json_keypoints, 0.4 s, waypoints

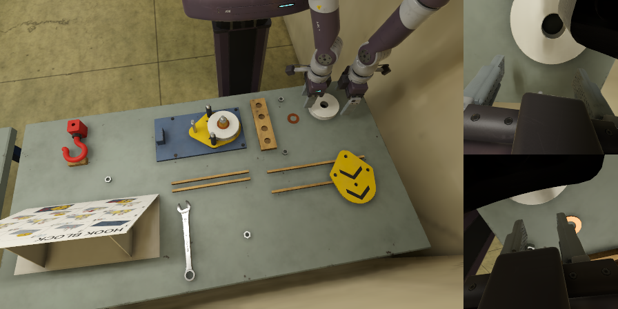R 294 166 60, 0 0 -100, 99 -13 0, 43. L 318 289 59, 0 0 -100, -99 13 0, 94. Base. Camera 792 -180 816, -39 6 -92, 15 99 0
{"right": {"points": [294.8, 165.4, 179.9, 263.2, 169.9, 60.1, 325.4, 161.7, 59.8]}, "left": {"points": [317.5, 289.2, 179.2, 261.6, 296.6, 58.9, 374.6, 281.9, 59.5]}, "base": [0.0, 0.0, 0.000]}

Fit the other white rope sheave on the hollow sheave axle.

{"right": {"points": [295.6, 164.5, 151.2, 284.9, 166.0, 31.3, 304.8, 163.4, 31.2]}, "left": {"points": [310.0, 285.5, 152.2, 254.0, 292.9, 32.0, 367.1, 278.2, 32.4]}}
